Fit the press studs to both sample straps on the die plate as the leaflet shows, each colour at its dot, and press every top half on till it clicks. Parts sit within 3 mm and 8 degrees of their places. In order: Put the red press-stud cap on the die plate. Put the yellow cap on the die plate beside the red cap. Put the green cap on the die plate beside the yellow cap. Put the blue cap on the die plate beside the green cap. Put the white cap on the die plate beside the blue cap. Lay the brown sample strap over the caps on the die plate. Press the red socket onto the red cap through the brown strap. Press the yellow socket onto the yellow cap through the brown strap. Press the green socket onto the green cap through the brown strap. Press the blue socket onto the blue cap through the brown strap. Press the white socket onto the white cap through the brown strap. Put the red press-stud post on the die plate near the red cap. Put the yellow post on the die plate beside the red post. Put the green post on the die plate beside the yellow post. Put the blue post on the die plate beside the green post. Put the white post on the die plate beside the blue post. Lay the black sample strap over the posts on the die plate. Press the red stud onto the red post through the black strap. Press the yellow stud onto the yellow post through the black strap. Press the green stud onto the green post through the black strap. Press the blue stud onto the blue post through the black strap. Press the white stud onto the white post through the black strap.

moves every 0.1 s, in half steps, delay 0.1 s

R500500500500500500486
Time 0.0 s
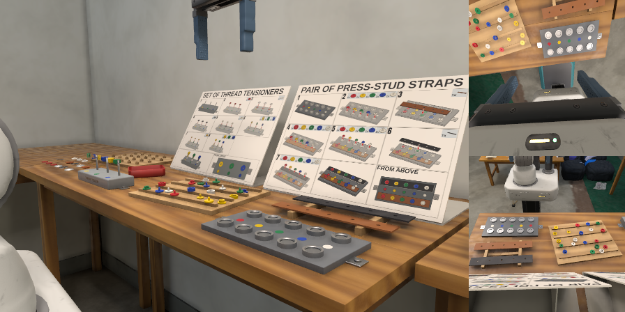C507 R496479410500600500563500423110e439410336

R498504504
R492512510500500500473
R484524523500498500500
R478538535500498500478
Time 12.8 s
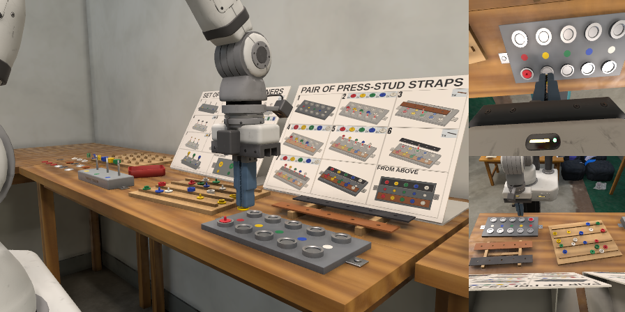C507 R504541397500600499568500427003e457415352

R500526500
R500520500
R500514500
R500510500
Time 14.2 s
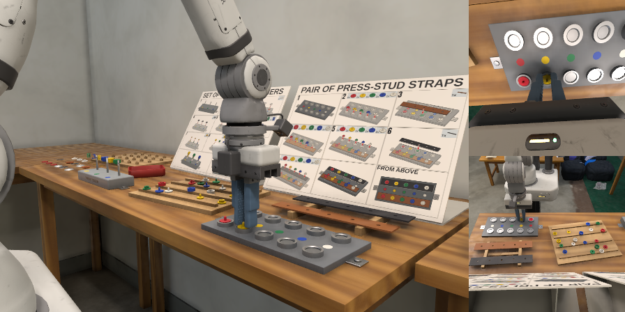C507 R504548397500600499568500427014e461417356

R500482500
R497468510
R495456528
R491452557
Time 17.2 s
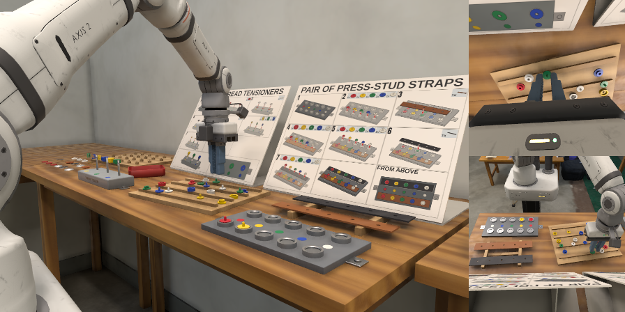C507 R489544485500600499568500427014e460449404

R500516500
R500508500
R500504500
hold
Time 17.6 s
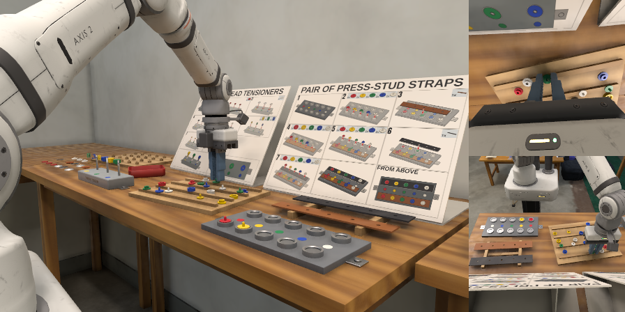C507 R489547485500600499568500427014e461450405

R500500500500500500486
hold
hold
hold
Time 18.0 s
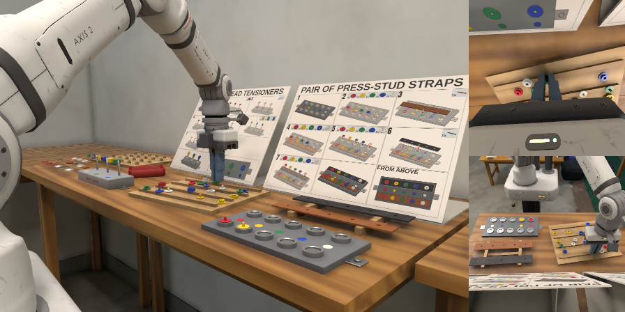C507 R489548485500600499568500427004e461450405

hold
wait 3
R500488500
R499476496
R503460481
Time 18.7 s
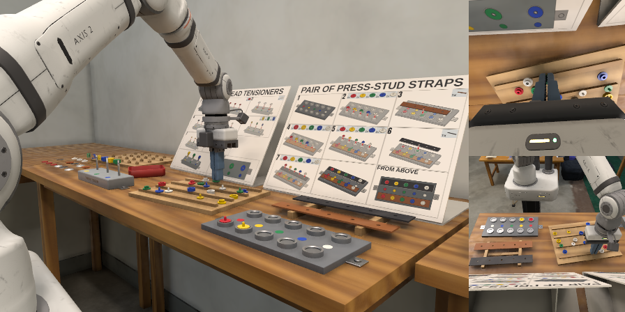C507 R489546485500600499568500427003e461450405

R510454459
R517456430
R521466405
R525476392
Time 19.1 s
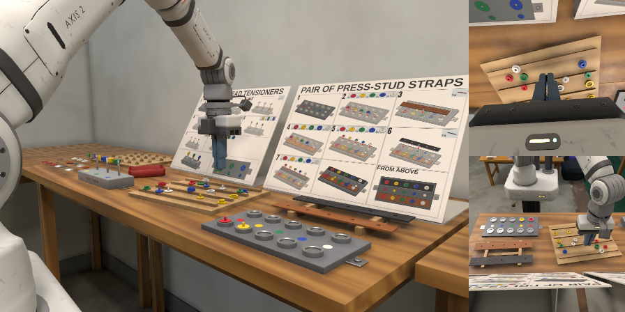C507 R491538475500600500568500427003e460441398

R525484390
R524490391
R524492391
R525496390
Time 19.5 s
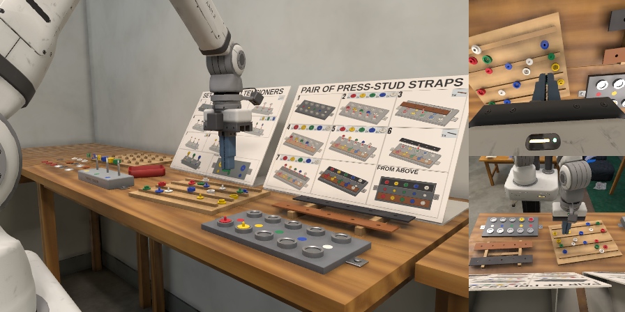C507 R497534451500600500568500427003e460429382

R525500390
R525502390
R525502390
R525504390
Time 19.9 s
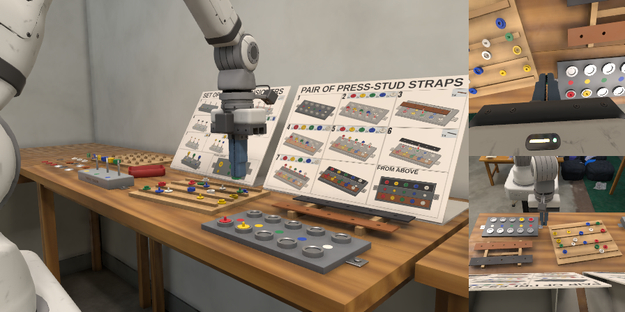C507 R502534428500600500568500427003e460421368

R525506390
R525510390
R525512392
R522514406
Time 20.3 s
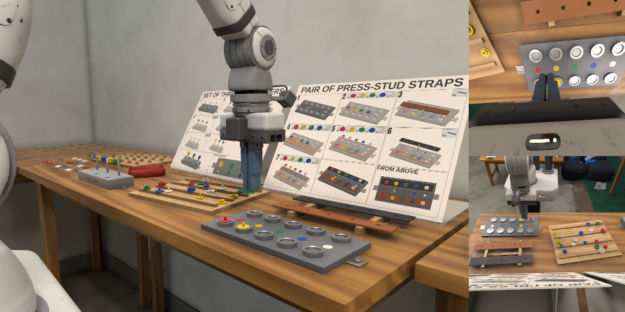C507 R508536405500600500568500427003e459416356

R518514421
R514514446
R508514465
R504508485
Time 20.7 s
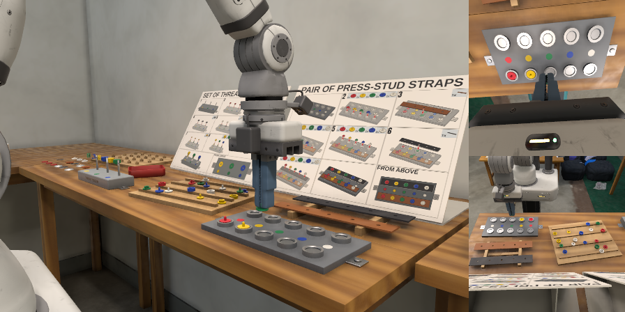C507 R511539390500600500568500427003e459414349

R501502494
hold
hold
R500514500
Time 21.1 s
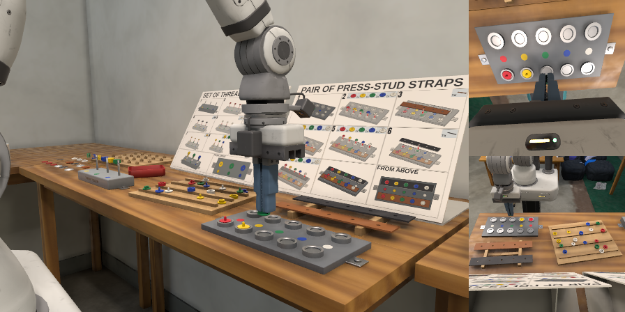C507 R511540388500600499568500427003e459414349

R500526500
R500532500
R500528500
R500522500
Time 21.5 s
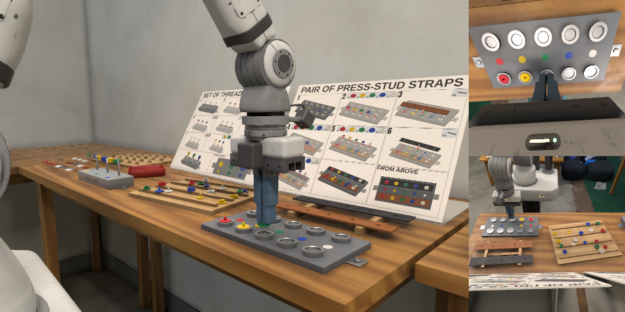C507 R511545388500600499568500427003e462416351

R500514500
R500508500
R500504500
hold
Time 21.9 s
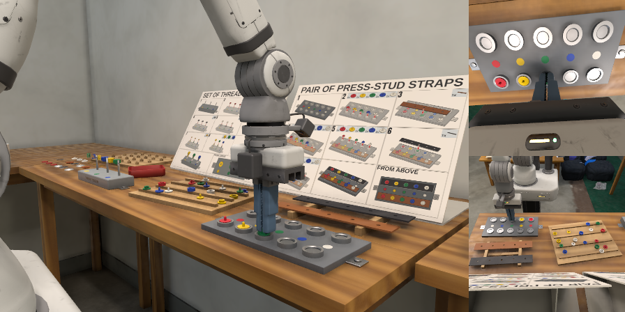C507 R511548388500600499568500427003e464417352

hold
R500500500500500500511
hold
hold
hold
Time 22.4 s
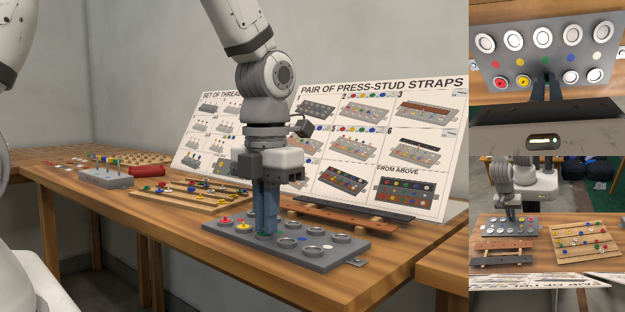C507 R511548388500600499568500427013e464417353

R500498500
R500488500
R497478502
R489464512
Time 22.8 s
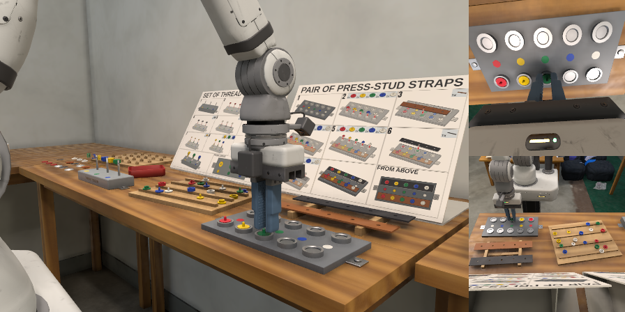C507 R511546389500600499568500427014e464417352

R478454528
R462456551
R449464570
R441476580
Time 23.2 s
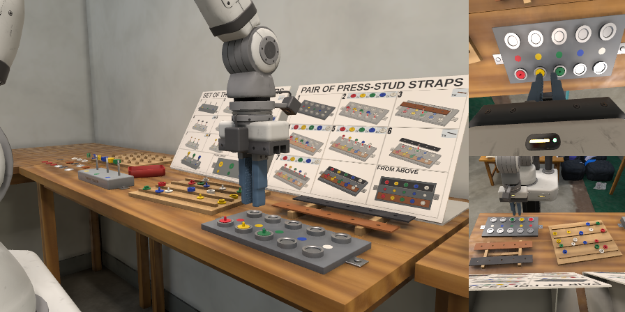C507 R505538396500600499568499427014e457414350

R438482582
R438488582
R438492585
R438496585
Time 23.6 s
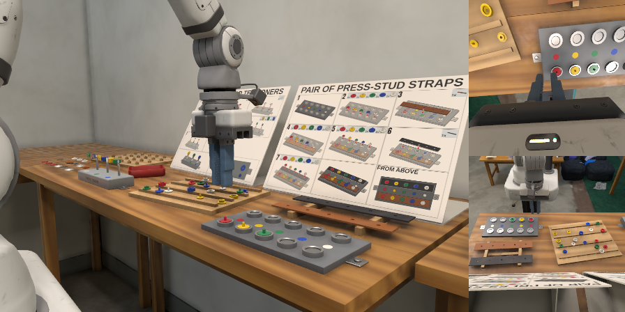C507 R492534414500600499568499427014e452414355

R438500585
R438502582
R439502584
R438504585
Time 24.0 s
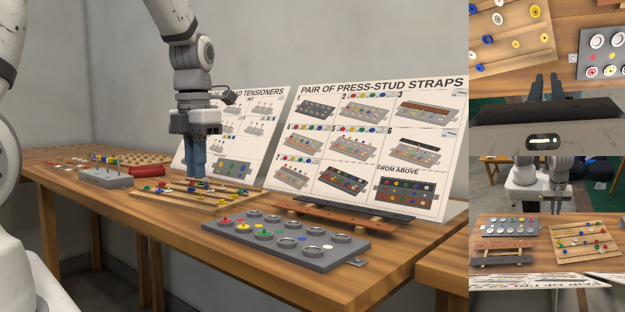C507 R479534431500600499568499427014e450417364

R436506584
R438510582
R440512581
R447514574
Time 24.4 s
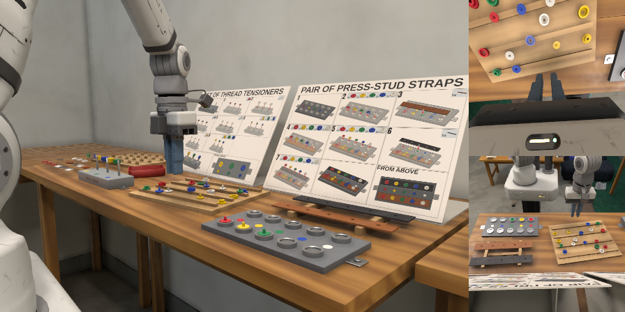C507 R466536449500600499568499427014e447421375

R456514560
R470512541
R481512525
R491508511
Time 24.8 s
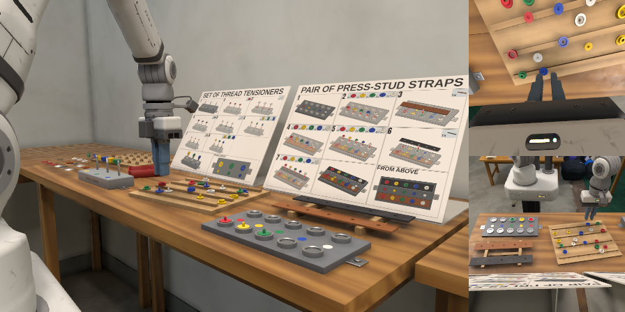C507 R457539460500600499568499427014e444427385

hold
hold
hold
R500512500
R500526500
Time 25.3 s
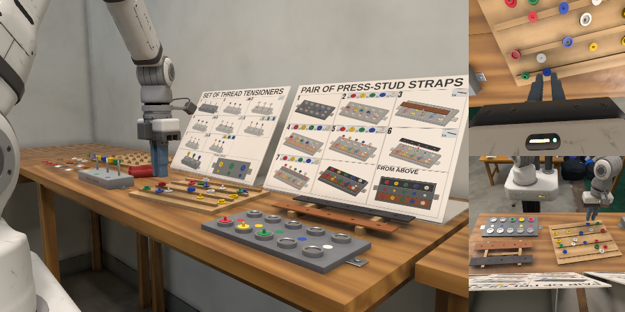C507 R457539461500600499568499427014e444427386

R500532500
R500526500
R500520500
R500516500
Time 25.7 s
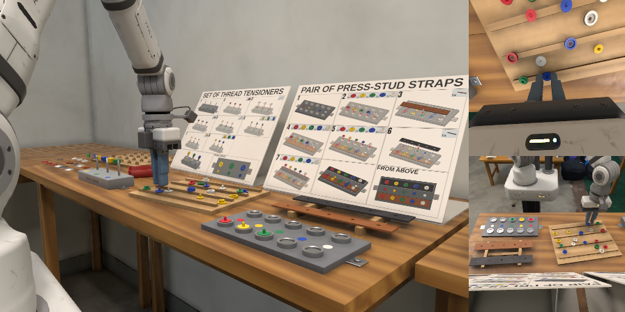C507 R457545461500600499568499427014e444429389

R500510500
hold
R500500500
R500500500500500500486
hold
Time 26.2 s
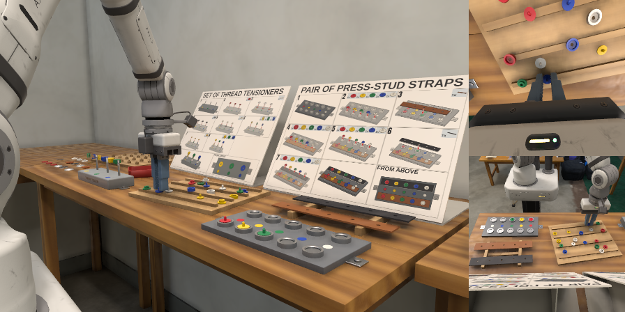C507 R457547461500600499568499427014e444430390

hold
hold
hold
hold
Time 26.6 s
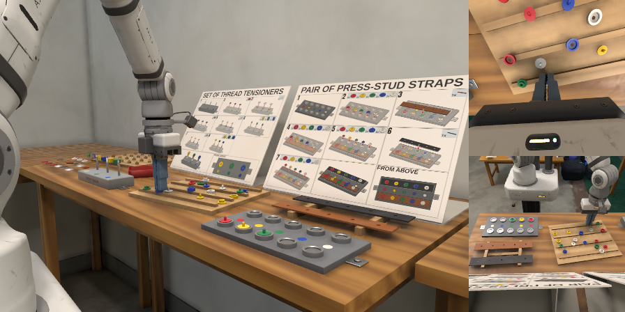C507 R457547461500600499568499427003e444430390

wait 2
R500488500
R502474496
R512460482
R526454464
R546458441
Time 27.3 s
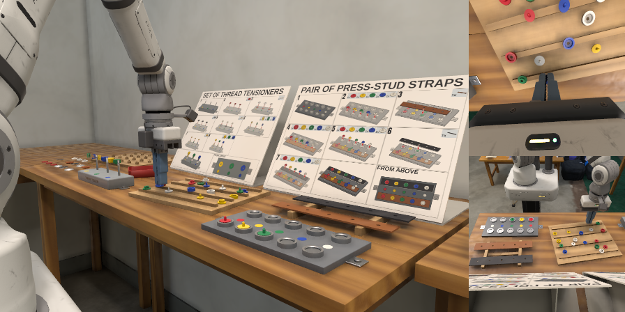C507 R458543460500600499568499427003e444428387

R560468419
R569478410
R569484407
R568490409
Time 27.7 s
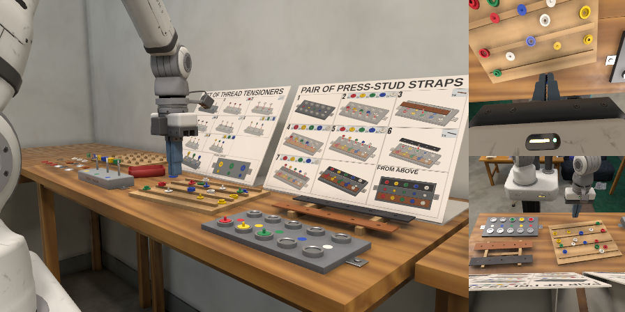C507 R470536445500600500568500427003e448421374

R569494407
R571496406
R572498408
R571502409
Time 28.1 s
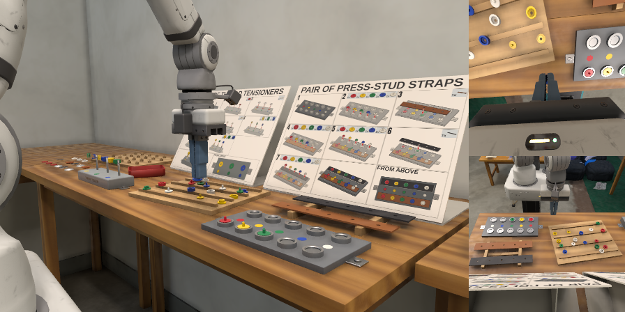C507 R484534425499600500568500427003e451416361

R569504407
R569506407
R571508406
R572510408
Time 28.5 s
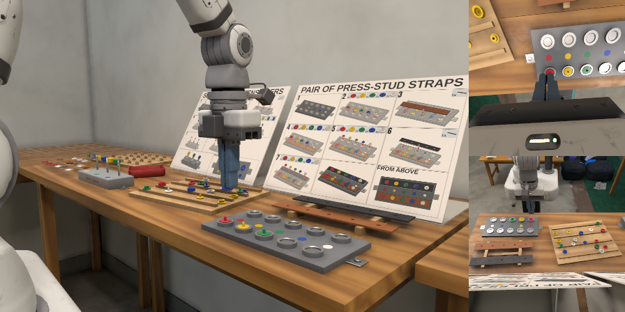C507 R499535406499600500568500427003e454414353

R569512410
R561514420
R552516434
R538516454
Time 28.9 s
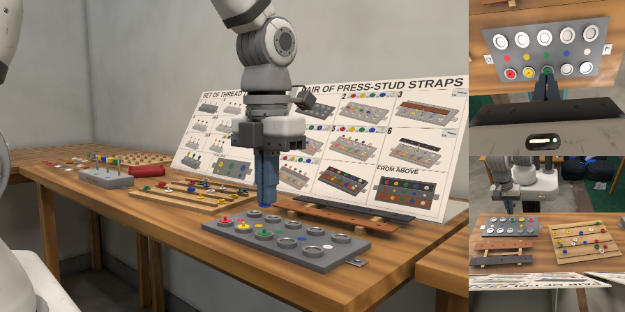C507 R513537387499600500568501427003e459414347

R524514471
R510508486
hold
R500500500
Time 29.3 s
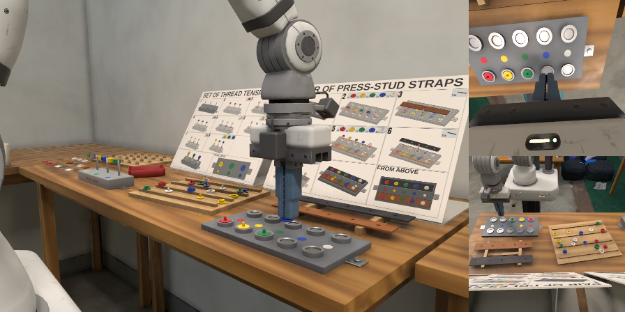C507 R519540380500600500568500427003e462415346

hold
R500502500
R500512500
R500524500
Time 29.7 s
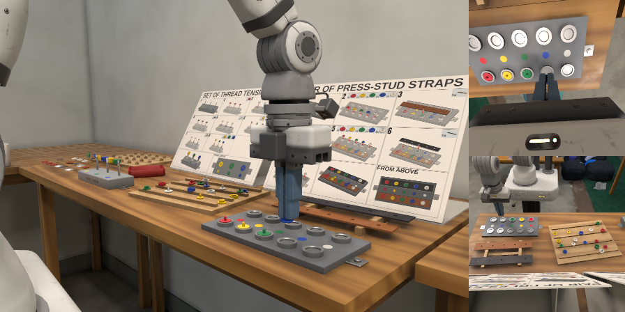C507 R519540380500600499568500427003e462415346

R501530502
R500528500
R500522500
R502516499
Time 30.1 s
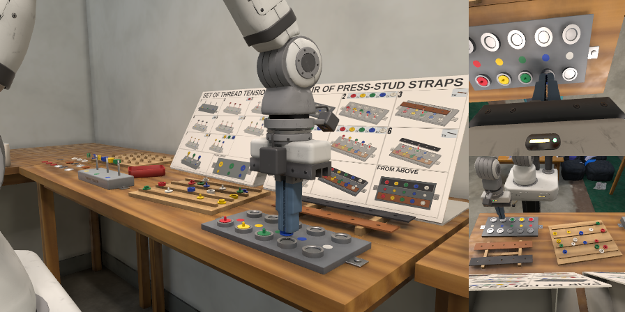C507 R519546380500600499568500427003e466417349

hold
R500504500
hold
hold
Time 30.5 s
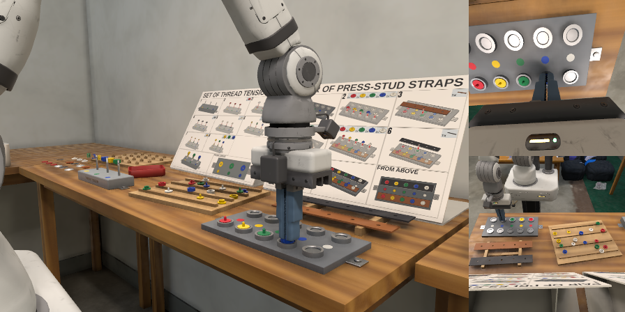C507 R519548380500600499568500427003e468417350

hold
R500500500500500500511
hold
hold
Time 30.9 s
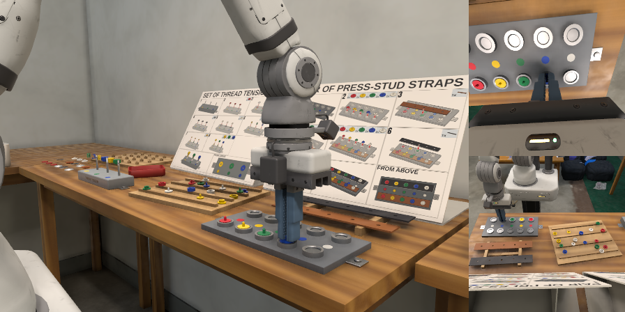C507 R519548380500600499568500427010e468417350

hold
R500492500
R500482500
R493470507
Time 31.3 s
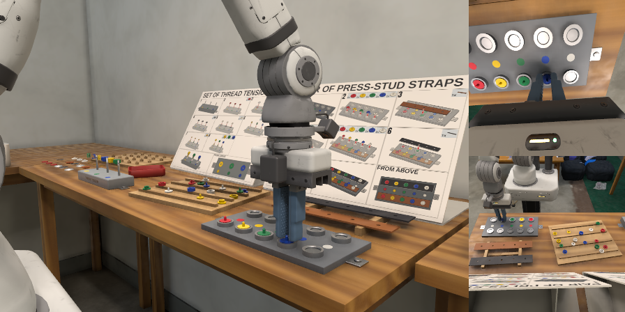C507 R519547380500600499568500427014e468417349

R484460523
R471458545500498500500
R455462565
R444472581501498502500
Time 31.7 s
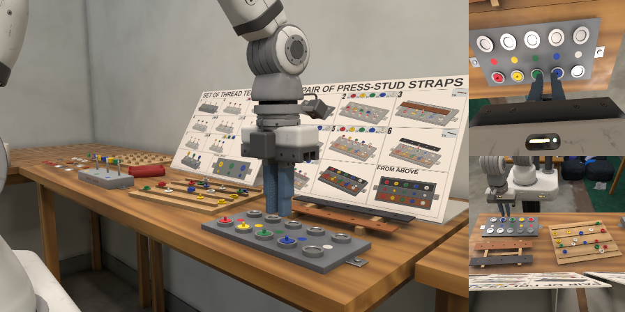C507 R514539387500600499568500427014e461415348

R442480587501498502500
R441488590
R441492590500498500500
R440496589500496500500
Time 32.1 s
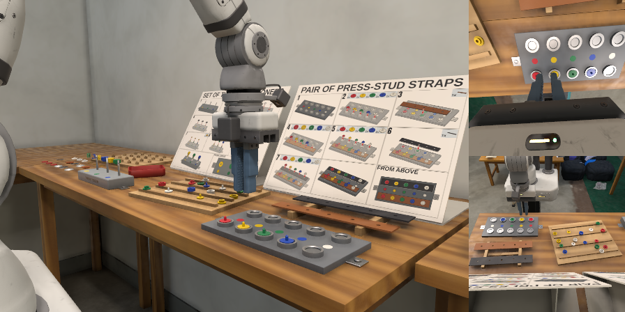C507 R502535405500600499569500428014e456414352

R440498589
R439500591503498500500
R439502591501498502500
R441504590501498502500
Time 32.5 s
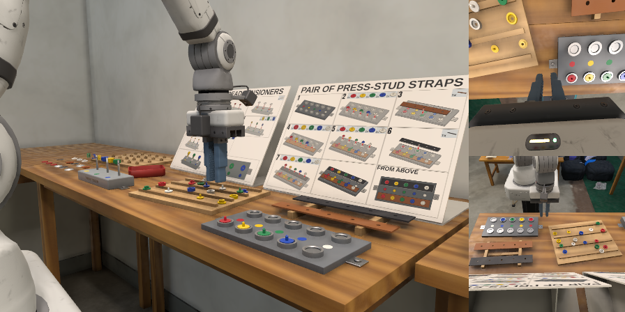C507 R489535424500600499571499429014e453416361

R441506590501498502500
R440506589501496502500
R440508589
R442510587
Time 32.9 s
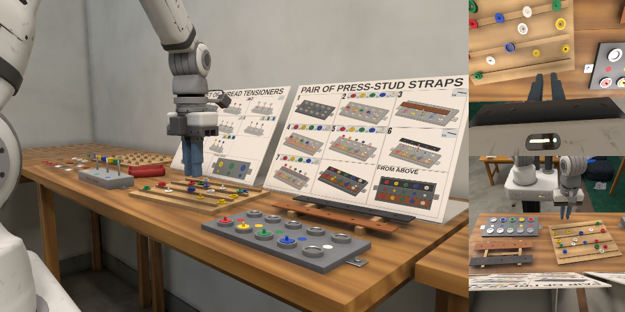C507 R477536443500600499572499431014e451420372

R442512587502498499500
R445512582
R452514570501498502500
R465514554501498502500
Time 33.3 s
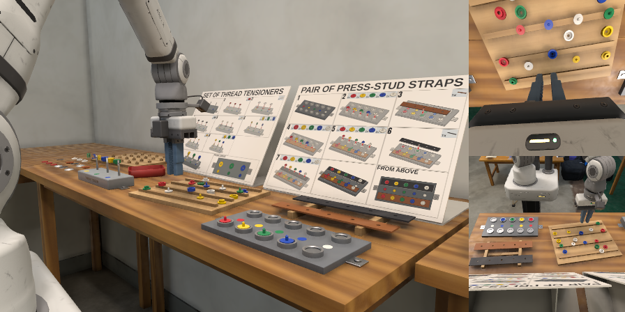C507 R464539461500600499573499432014e447427384

R476514536
R487510519
hold
R498502501500498500500
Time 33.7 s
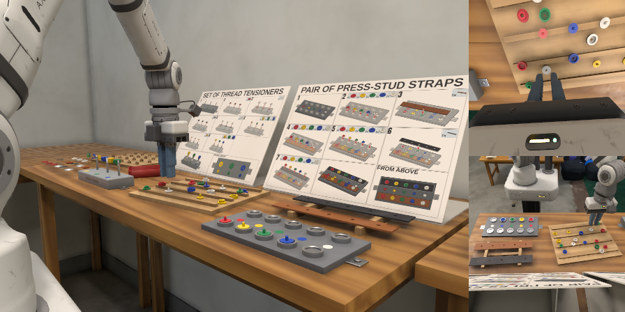C507 R460541467500600499573500432014e446431391

R500500500
hold
R502506499
R502518499
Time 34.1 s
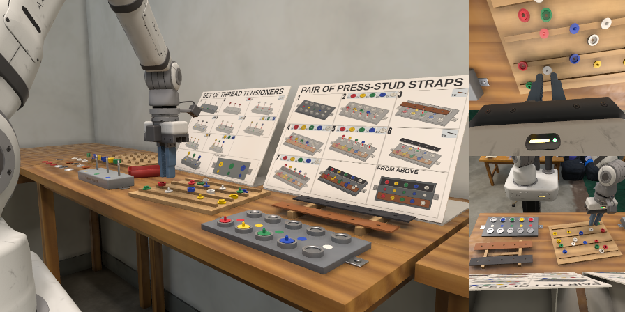C507 R460541467500600499574500433014e445431391

R500528500
R500530500
R500526500
R500518500
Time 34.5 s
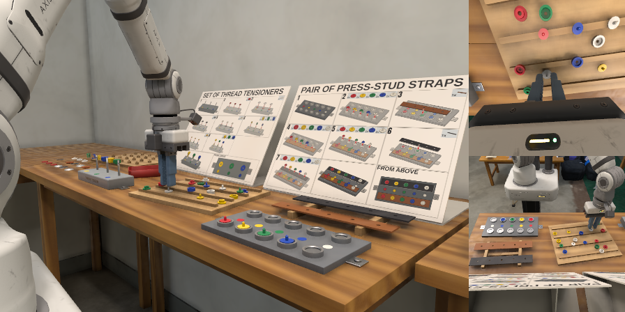C507 R460547467500600499574499433014e446433393

R500512500
hold
R500502500
R500500500500500500486
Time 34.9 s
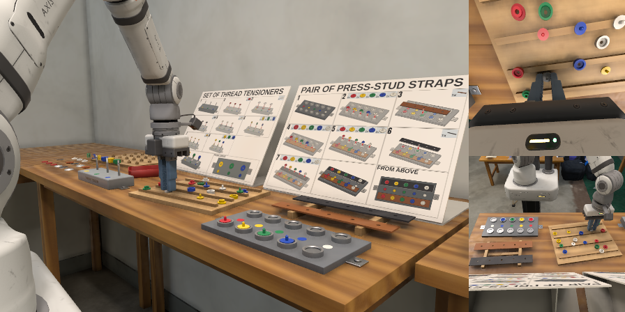C507 R460549467500600499574500433014e446434394

hold
hold
hold
hold
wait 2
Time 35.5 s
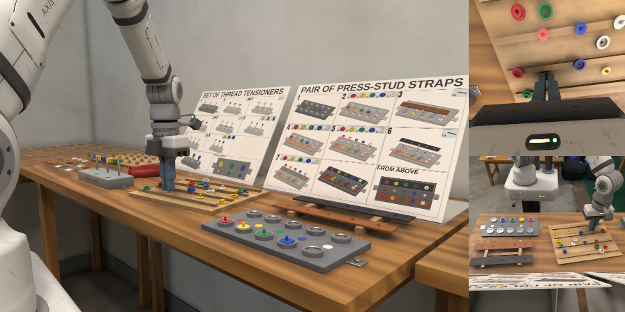C507 R460549467500600499574499433004e446434394

hold
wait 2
R500488500
R500476497
R510464483
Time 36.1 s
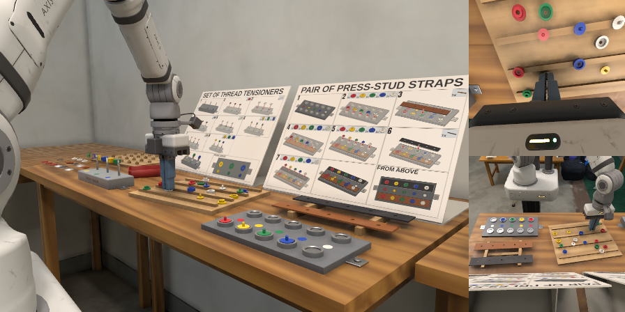C507 R460548468500600499574500433003e446434394

R523458467500502500500
R539458444
R549466424500502500500
R557476414
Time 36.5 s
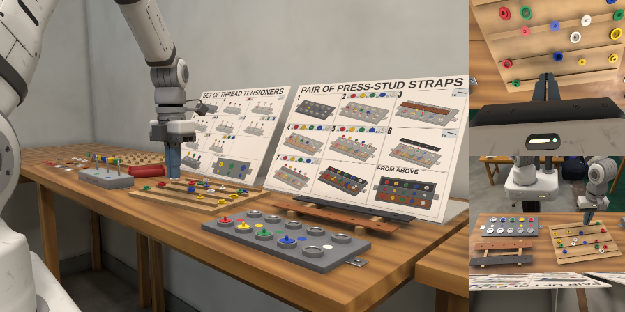C507 R466540459500600500573500432003e447428386

R558482413500502500500
R558486413
R560490411497502500500
R560492411497504500500
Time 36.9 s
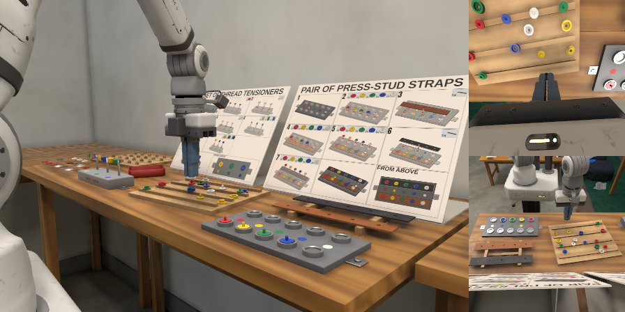C507 R478536440499600500573501431003e451421373

R560494411
R559496410
R560498411500502500500
R560500411
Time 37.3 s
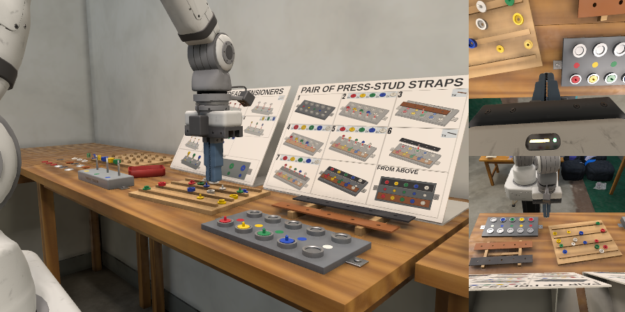C507 R491535422499600500571500430003e453417362

R560502411499502498500
R560502411499502498500
R560502411499502498500
R559504410
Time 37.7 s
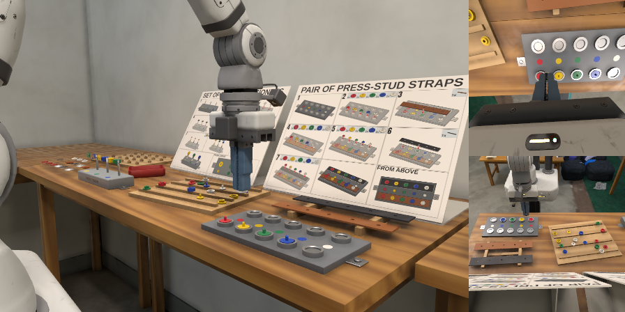C507 R504535403499600500570501429003e456415353

R560506411499502498500
R560508411499504498500
R560510414
R554510423497502500500
